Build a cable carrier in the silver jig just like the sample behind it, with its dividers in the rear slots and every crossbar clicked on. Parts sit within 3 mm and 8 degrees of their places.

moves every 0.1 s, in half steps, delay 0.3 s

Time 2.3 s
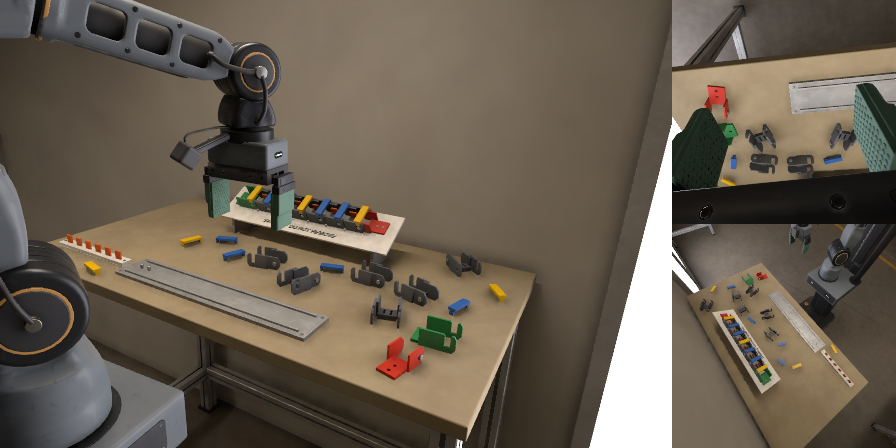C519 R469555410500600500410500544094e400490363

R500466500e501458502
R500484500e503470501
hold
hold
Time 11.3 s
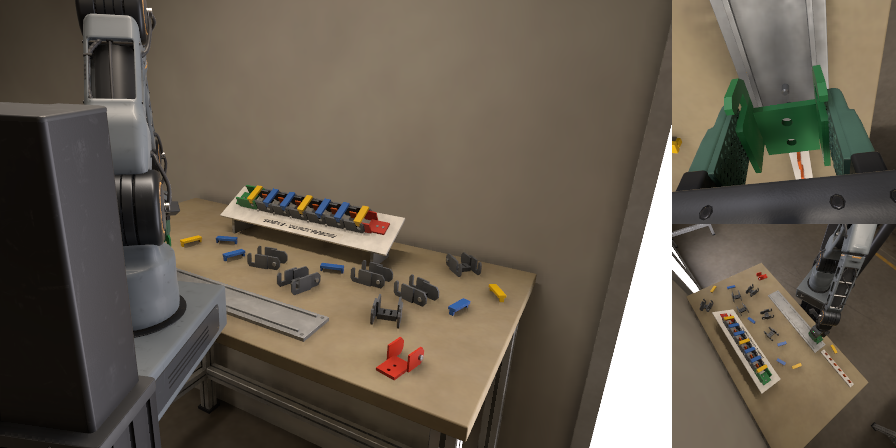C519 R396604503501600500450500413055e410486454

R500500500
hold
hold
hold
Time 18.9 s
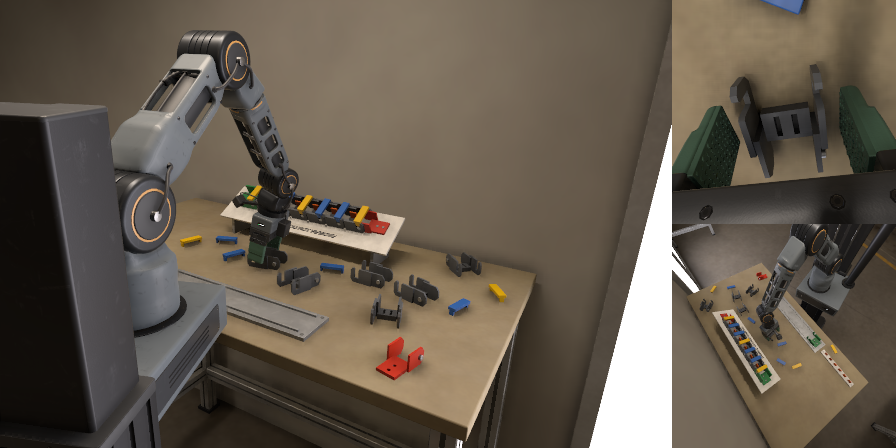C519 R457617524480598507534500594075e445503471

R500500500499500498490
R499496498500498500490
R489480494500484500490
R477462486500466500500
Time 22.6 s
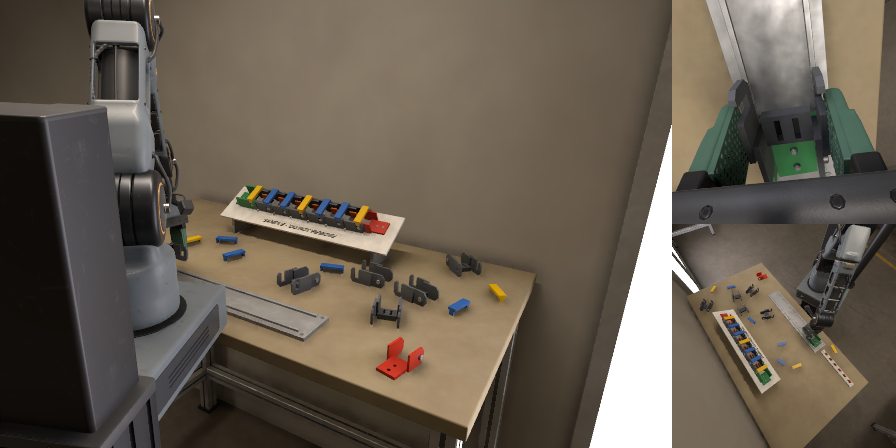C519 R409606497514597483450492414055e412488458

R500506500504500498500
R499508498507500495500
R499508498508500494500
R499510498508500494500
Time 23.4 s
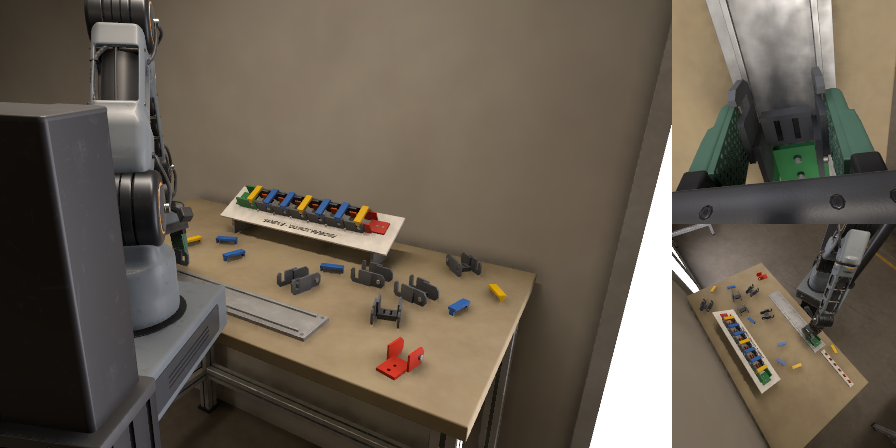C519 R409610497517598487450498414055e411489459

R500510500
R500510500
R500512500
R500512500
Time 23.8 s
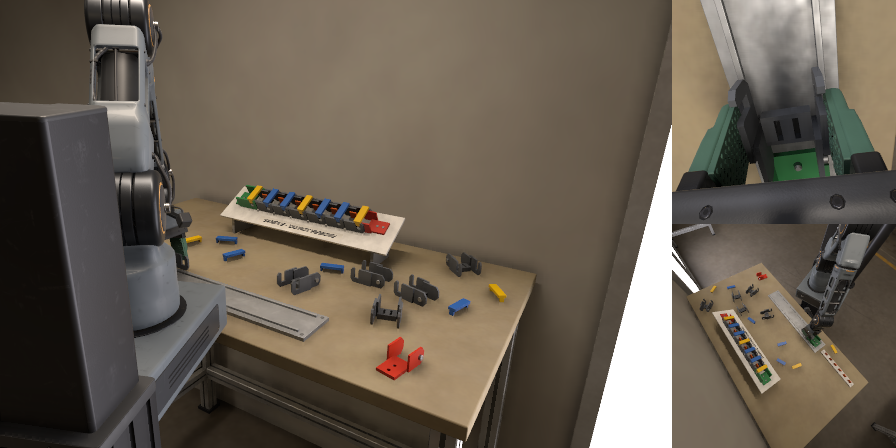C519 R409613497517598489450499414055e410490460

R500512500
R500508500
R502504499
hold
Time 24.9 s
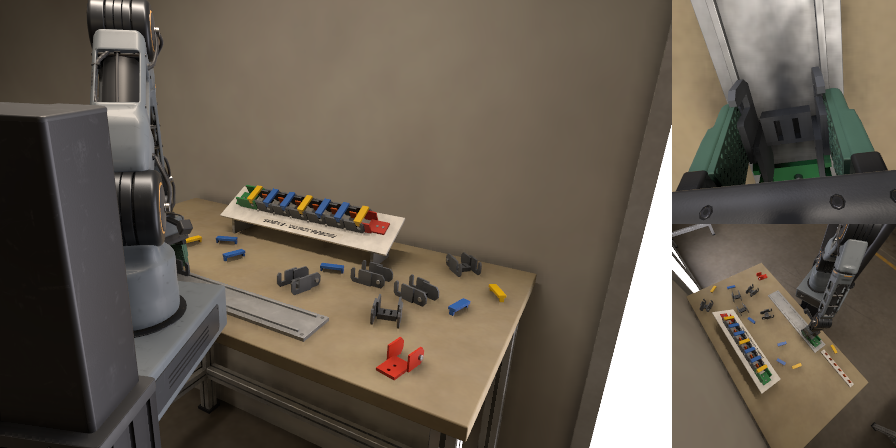C519 R409616496518598489450499414055e409492463

hold
R500490500
R500466500
R513450499500508500510
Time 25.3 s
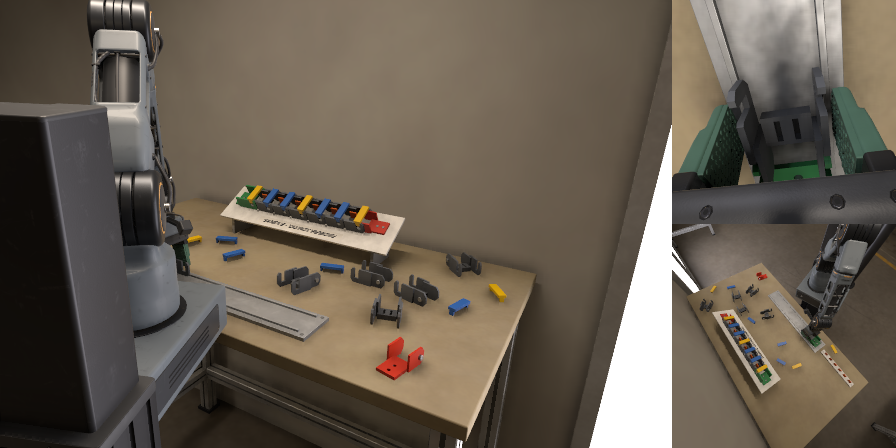C519 R409616496518598489450499414065e409492463

R546452496500526500500
R576466496500548500500
R593482494500562500500
R595494493500570500500
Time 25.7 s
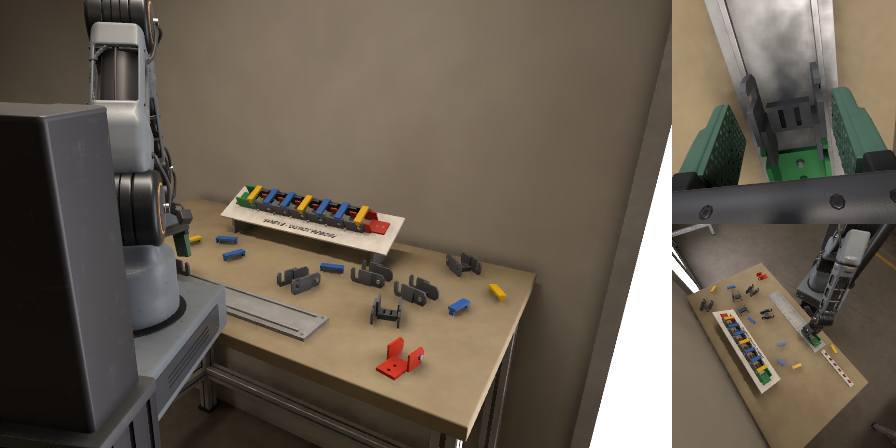C519 R411609496517598489446500416066e411489459

R593498494500574500500
R586498494499574498500
R580498495499574498500
R578500495499574498500
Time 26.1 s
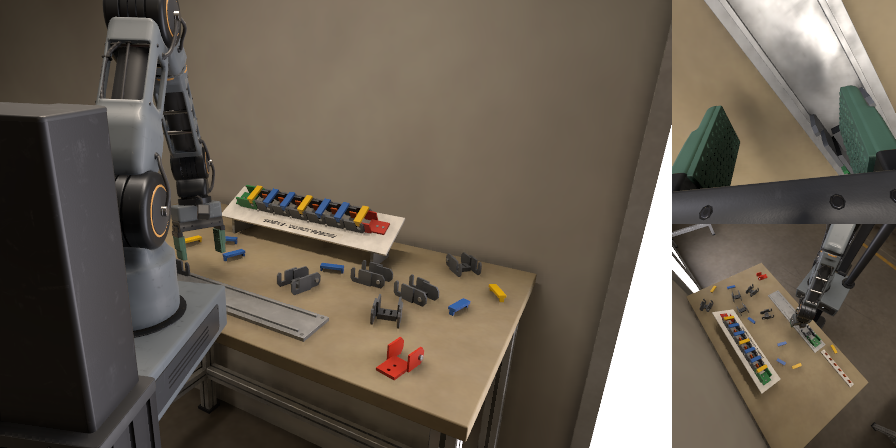C519 R430606495510598482414499448075e421486456

R579500497500574500500
R579500497500572500500
R584498498499572498500
R587500496499570498500
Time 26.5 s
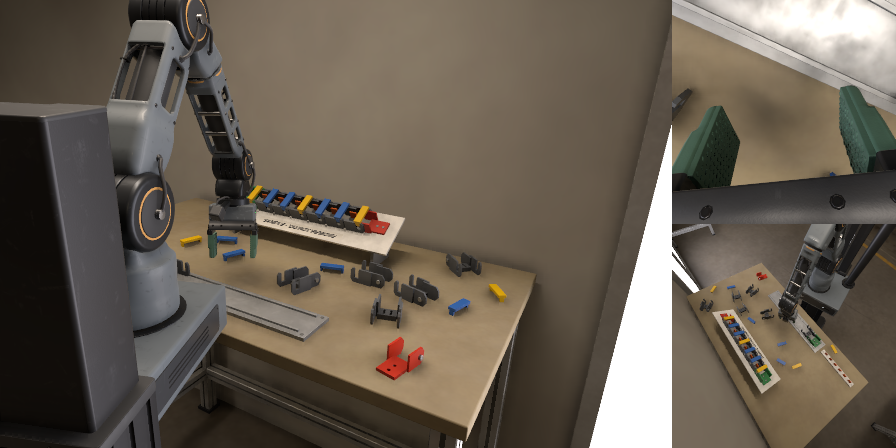C519 R447605494499598479400499500075e431488456

R592502498499568498500
R589506495500562500500
R577512498500548500500
R553520497499530498500
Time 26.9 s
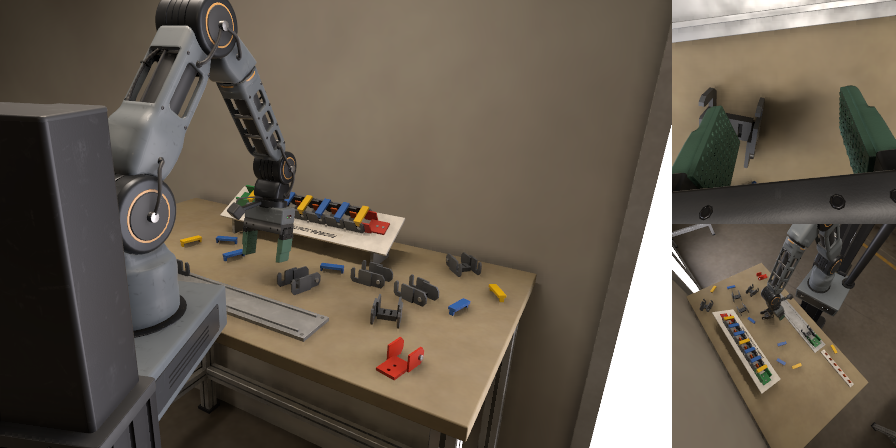C519 R462605493490598482410500545075e442490456

R526524500499514498500
R507520501
R500510500
hold
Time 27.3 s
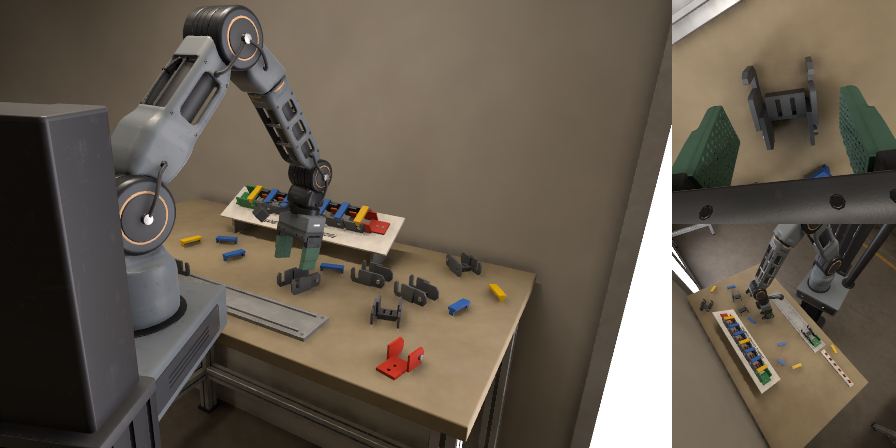C519 R478608492484598486433500574075e452494456

hold
R497518499
R497534499
R497538499
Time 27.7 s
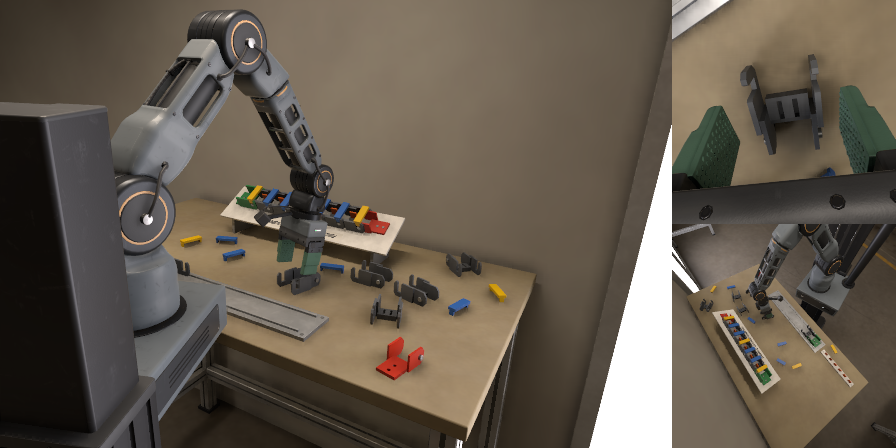C519 R479610492484598486433500575075e453496458

R500532500502500499460
R500518500502500499460
R500508500500500500460
R500500500
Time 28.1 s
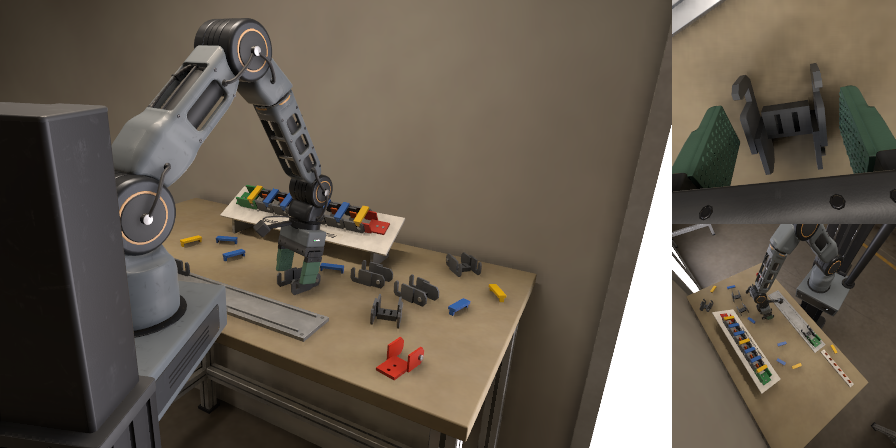C519 R478617492484598486433500574075e455498460

R500498500500500500460
R500498500500500500460
R500500500500500500490
R500500500500500500490
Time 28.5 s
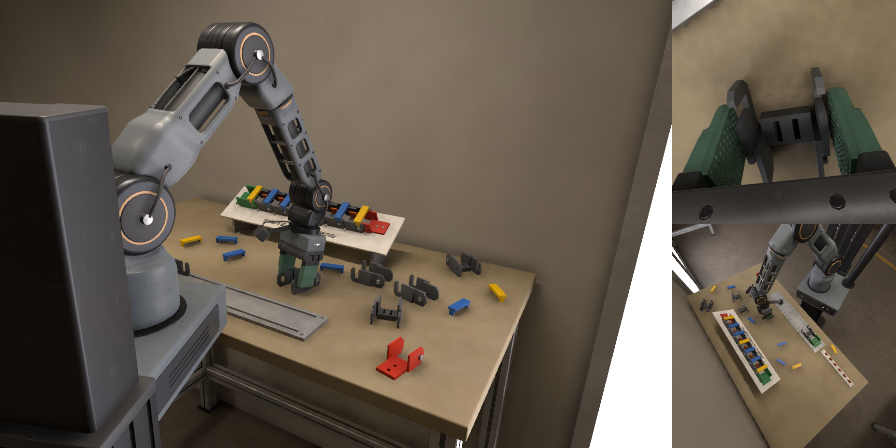C519 R478618492485598486433500574061e456500461

R498496501500498500490
R488478498500490500500
R473462498500476500500
R445458497501456502500
R422466496501436502500
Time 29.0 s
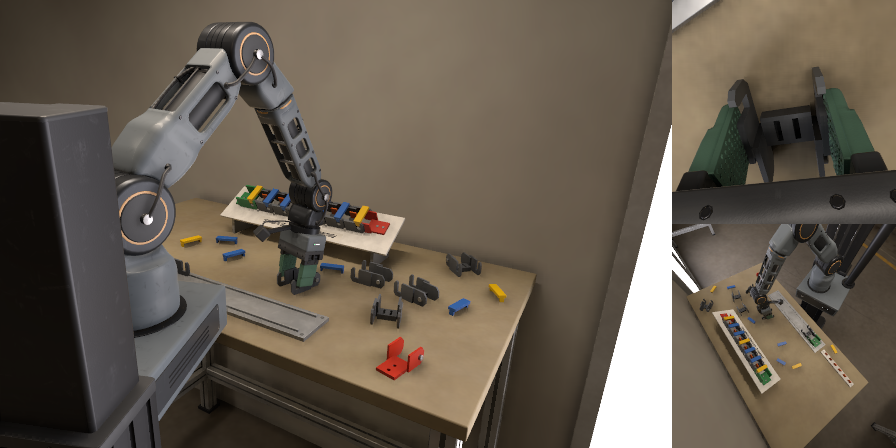C519 R478618492485598486433500574055e456500461

R417476494501426502500
R422482494502424504500
R429484495500424504500
R431484496500426504500
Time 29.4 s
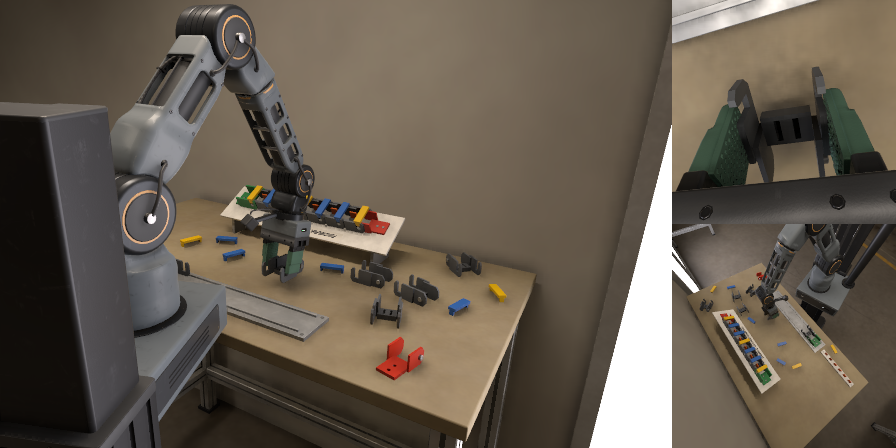C519 R470611492488598483418499557055e447493458

R434484497500426504500
R433486495500424504500
R431486496497426503500
R429484497497426503500
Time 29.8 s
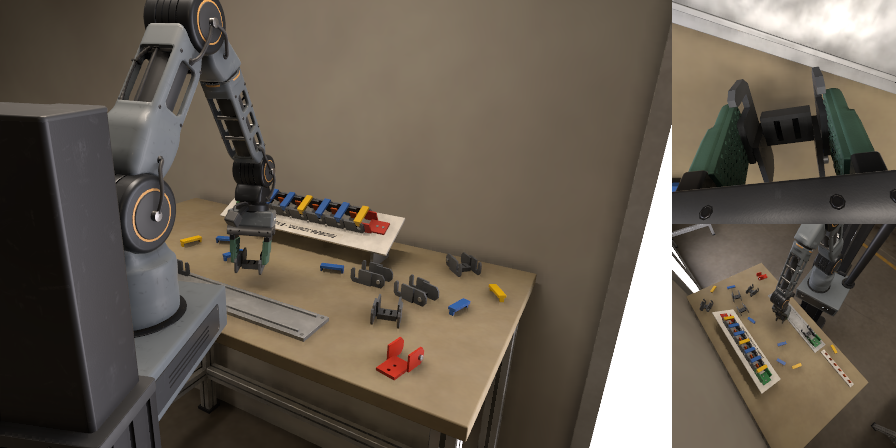C519 R452607491498598479400497498055e436488456

R423484497497426503500
R419486497499428503500
R425496497499442503500
R438508498499458503500
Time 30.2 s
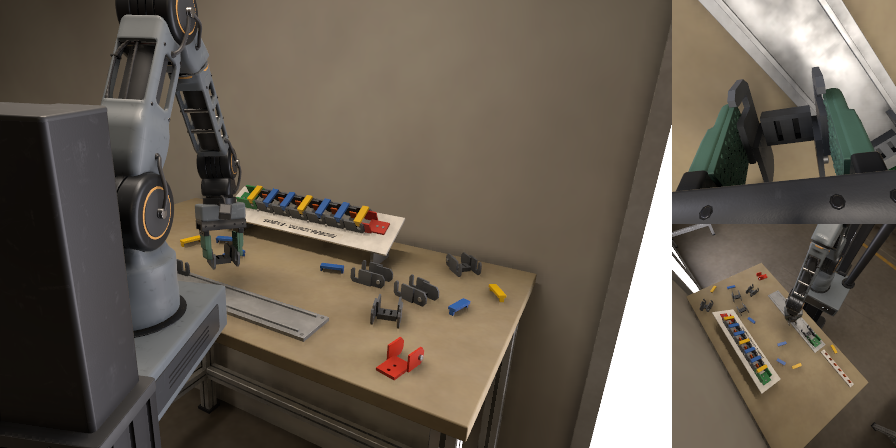C519 R438604490507598479416494446055e427485453

R465518499499478503500
R487522501
R500514500500500500500
R500506500
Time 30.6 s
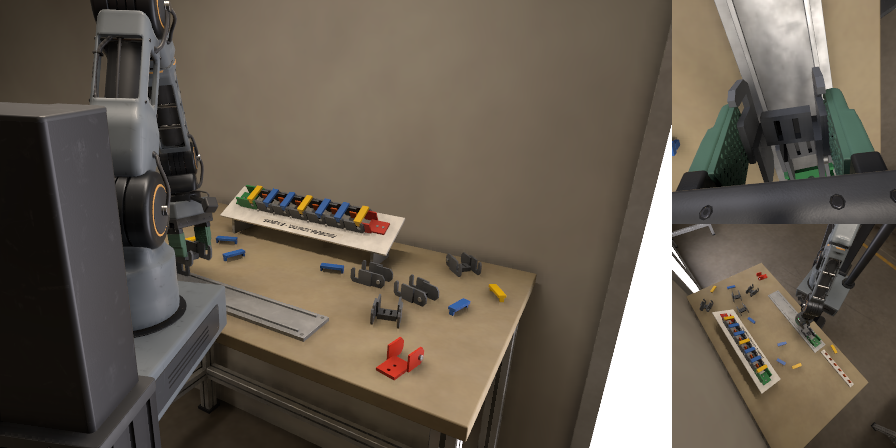C519 R422603490514598483447493415055e419484450

R500500500500500500500
hold
hold
hold
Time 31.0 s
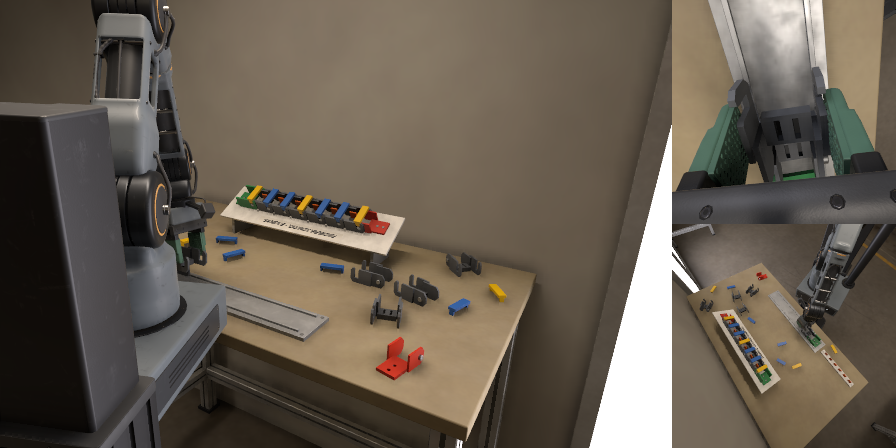C519 R421606489514597483450492414055e418485453

R500500500
R500504500
R502510499
R502510499501502502500
R503508503
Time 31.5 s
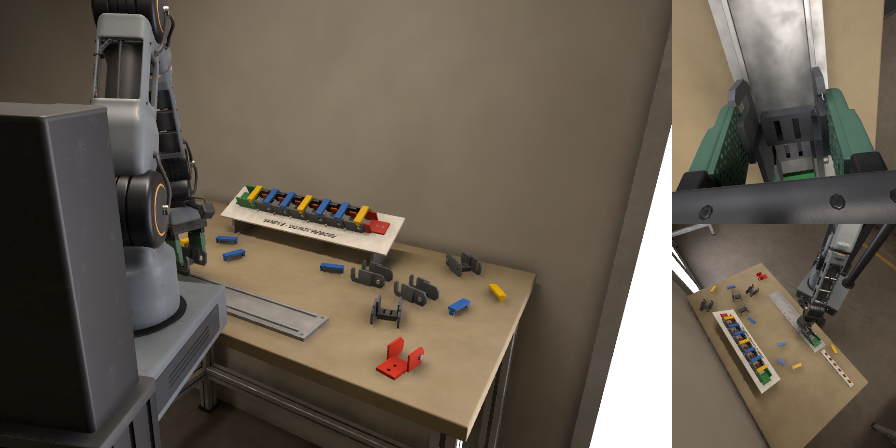C519 R421606490514598483450492414055e418485453

R502506506
R502506504
R500506500503500497500
R499510498507500495500
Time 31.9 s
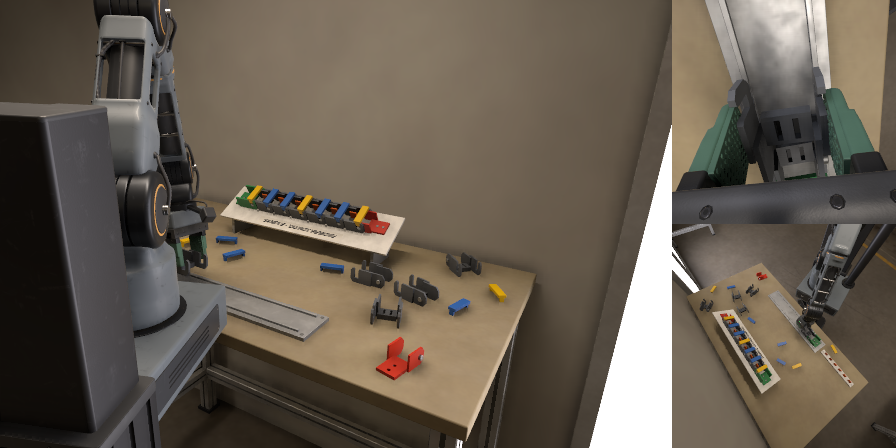C519 R421608490513598483449492414055e418486455

R497512499508500494500
R496512500507498495500
R496514500505498496500
R496518500
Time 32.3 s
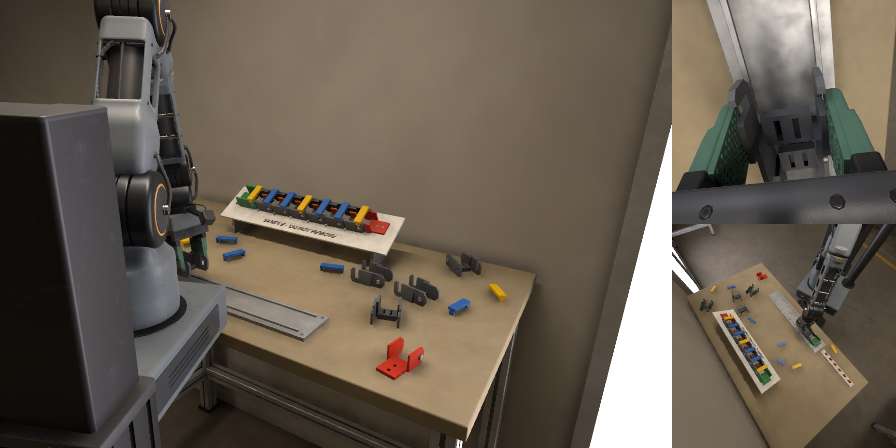C519 R422609490515598486449496414055e417486455

R500514500
R502510499
R500510500
R498512501
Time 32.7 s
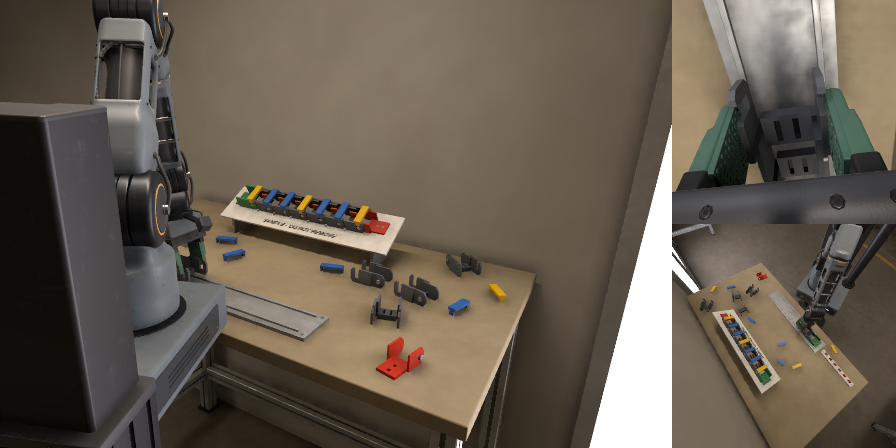C519 R421611490518598489450500414055e416487456

R500512500
R500512500
R500510500
R500508500
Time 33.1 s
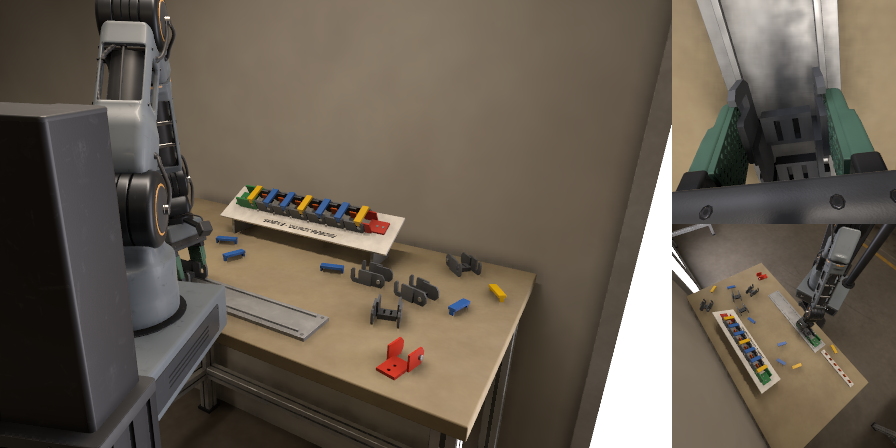C519 R421614489518598489450500414055e416488458

hold
hold
R500502500500500500510
hold
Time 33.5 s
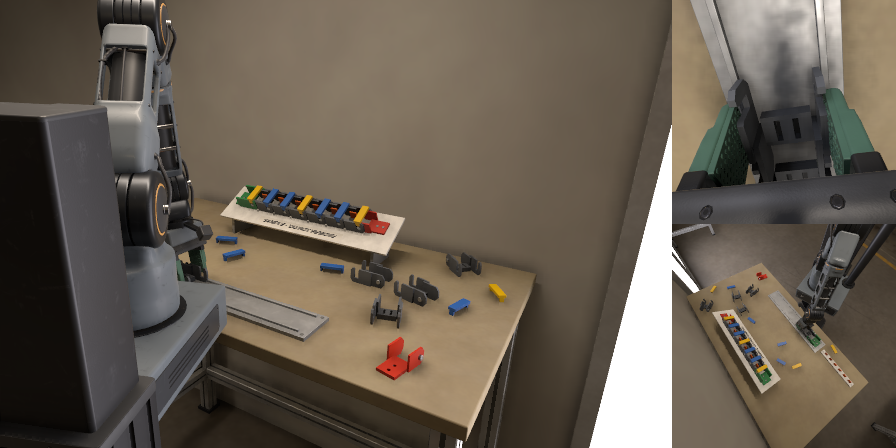C519 R421616489518598489450500414055e416490460

hold
hold
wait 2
R500496500
R500476500
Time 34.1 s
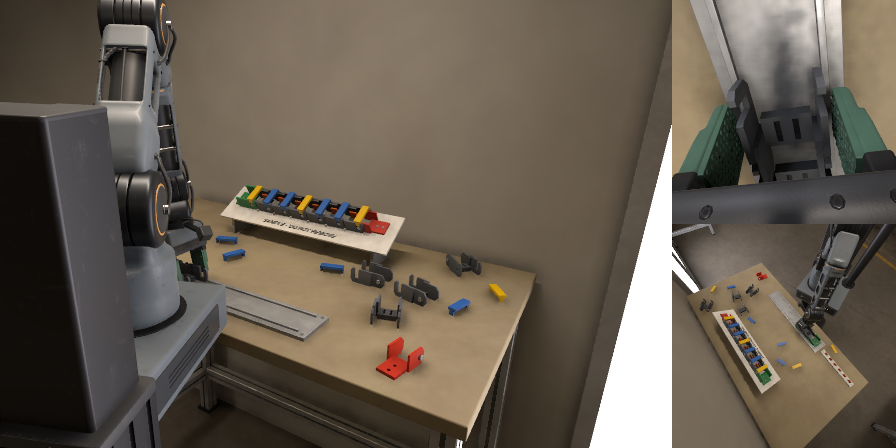C519 R421616489518598489450500414065e416490461

R504454500500502500510
R536448498500520500500
R575460497500542500500
R601476497500560500500
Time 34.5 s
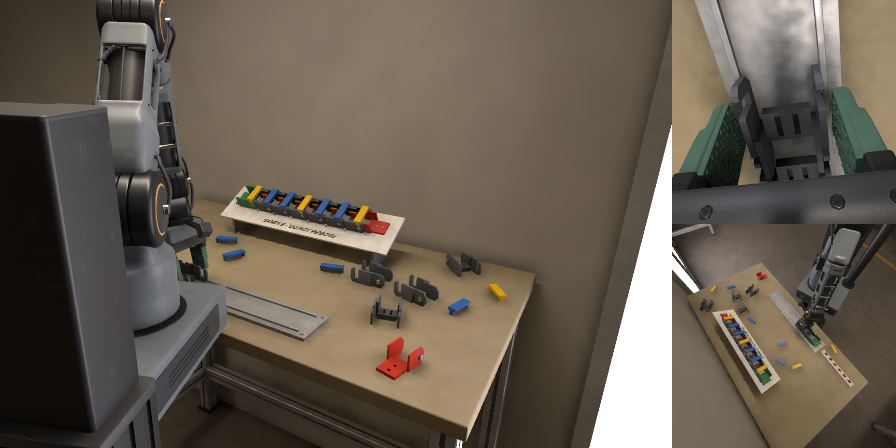C519 R421613490518598489450500414065e416489459

R609490496500572500500
R608498494500578500500
R602500494499580498500
R594500496499580498500
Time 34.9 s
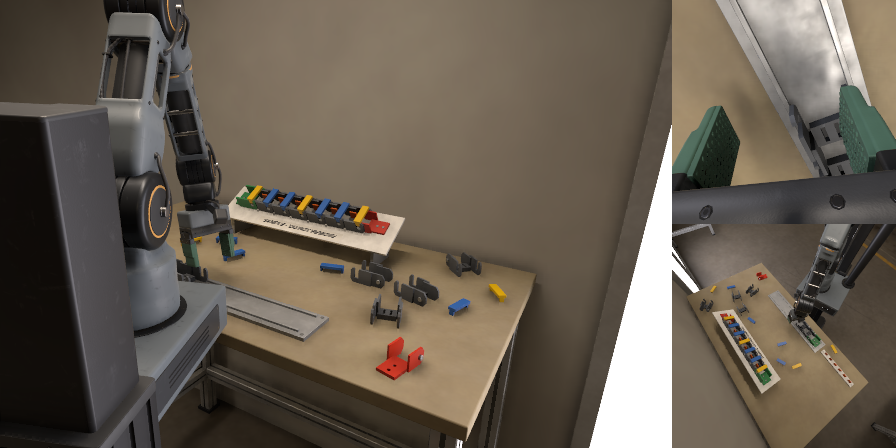C519 R434606489514598486429500429075e423485452

R587500496499580498500
R584500498500578500500
R582500498500578500500
R578500500499578498500
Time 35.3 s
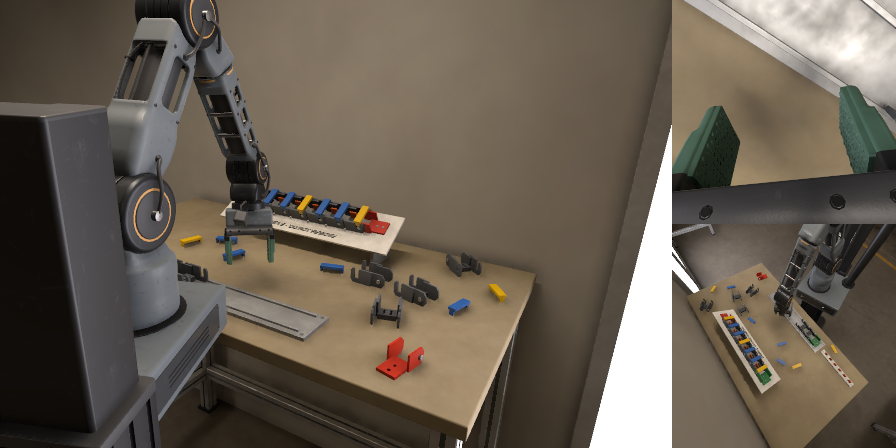C519 R455606488504598480402500479075e435486453

R578500500499578498500
R578500500500578500500
R577498498500578500500
R578498500499578498500
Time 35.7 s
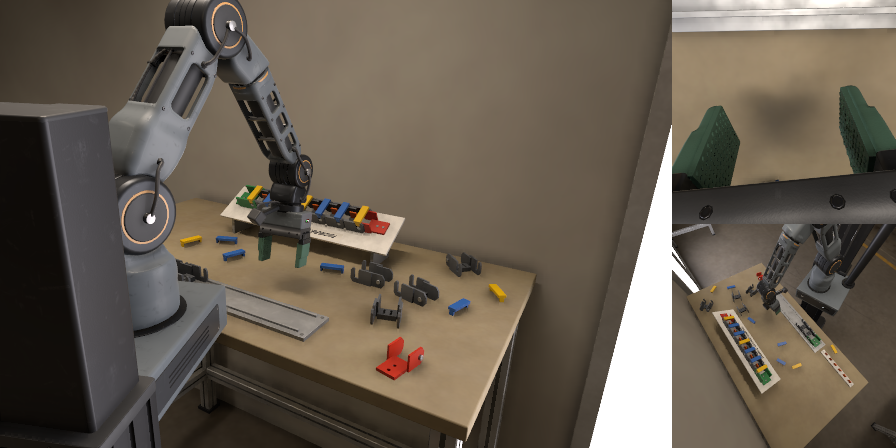C519 R474606487491598481410500543075e446490454

R576500501499576498500
R579500502500578500500
R582500500500578500500
R585500501500578500500
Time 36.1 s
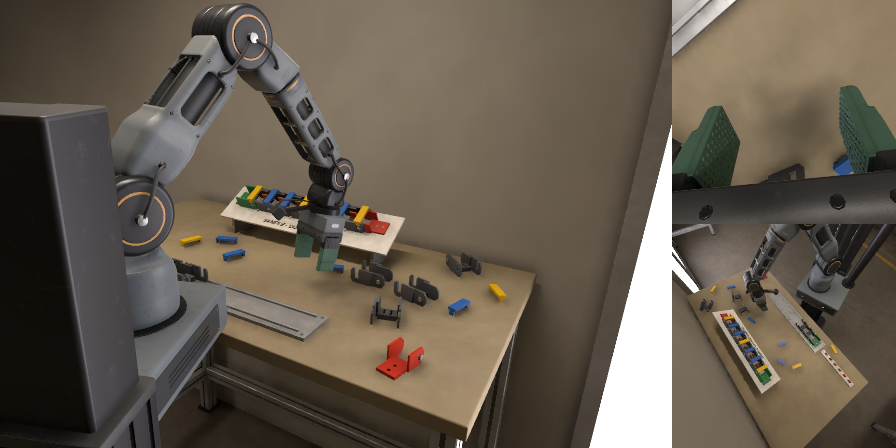C519 R490605487482598489447500585075e456494452

R587500500500578500500
R593498500501578497500
R600498500501576497500
R607500501500574500500
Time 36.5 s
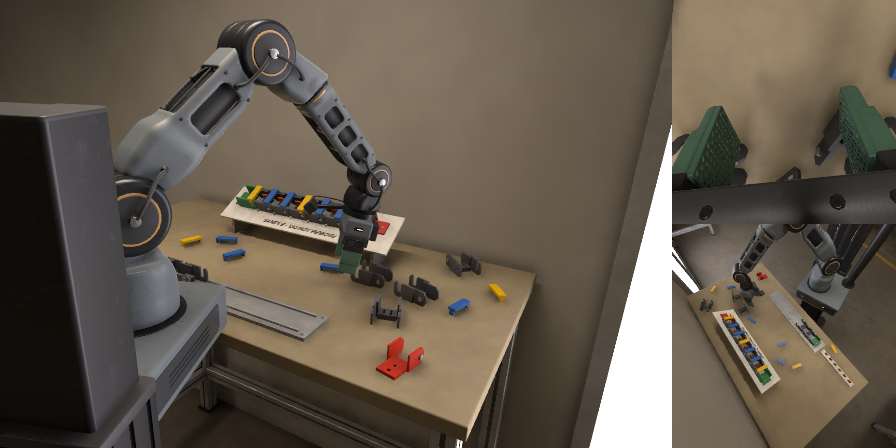C519 R508605487479598500502500600075e466499450

R610504499500570500500
R597510498500558500500
R575516499501542497500
R544522501501524497500
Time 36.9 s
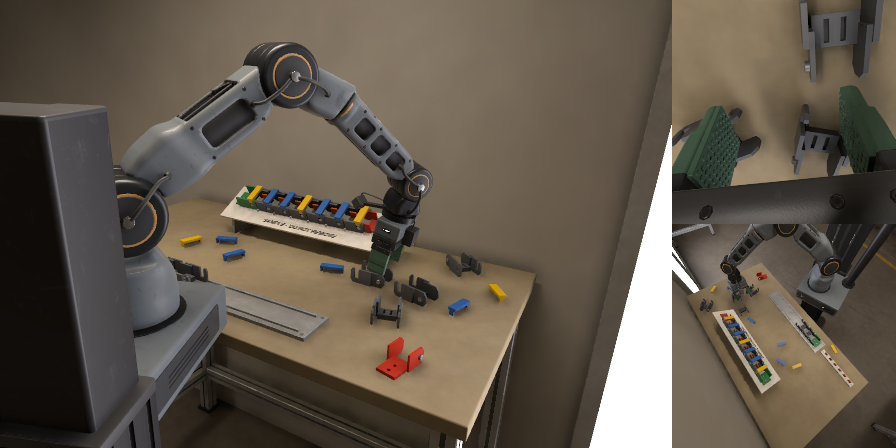C519 R526605487481598510549500587075e475507448

R516524502
R503518501
hold
hold
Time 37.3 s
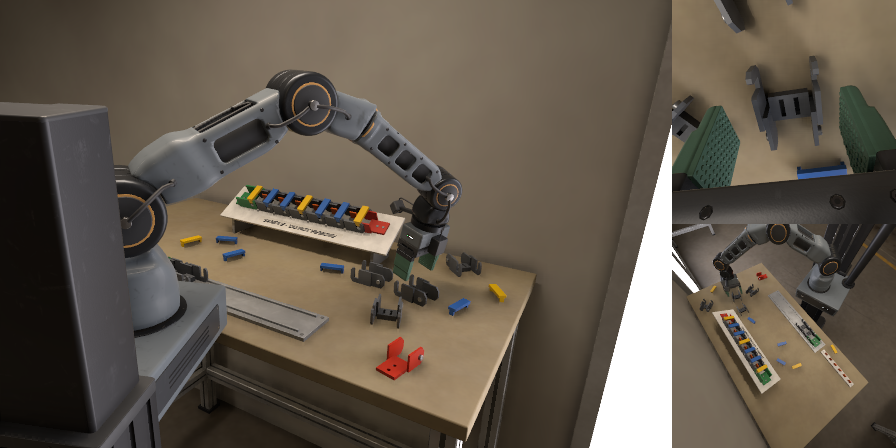C519 R543609487486598516575500566075e483517447

hold
R500516500498502501500
R499532498
R499540498
R500532500500500500460
